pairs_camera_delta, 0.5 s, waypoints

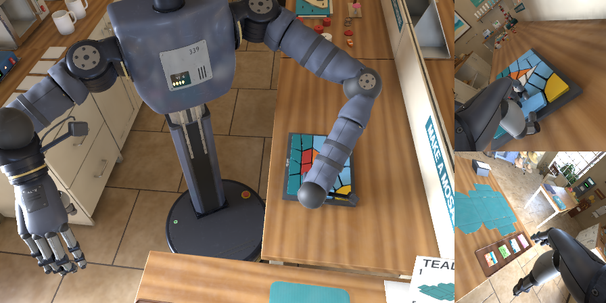R -282 157 653, 9 64 76, 36 69 -62, 96, tips 15 -12 123, 21 106 124, 4 106 125, -13 107 122, -28 104 102. L 298 133 1115, 20 55 81, -25 83 -50, 16, tips 17 -25 107, 17 -67 108, 6 -45 62, -10 -43 56, -22 -42 51. Base. Camera 978, -9 -64 -76

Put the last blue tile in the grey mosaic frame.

R: position x=+0 y=+0 z=+0 | L: position x=-1 y=+0 z=+0 grip=+4 thumb thumb_x=+0 thumb_y=+3 thumb_z=+1 index index_x=+0 index_y=-3 index_z=+0 middle middle_x=+0 middle_y=+0 middle_z=+0 ring ring_x=+0 ring_y=+0 ring_z=+0 little little_x=+0 little_y=+0 little_z=+0 | base forward=+0 left=+0 turn_left=+0.0
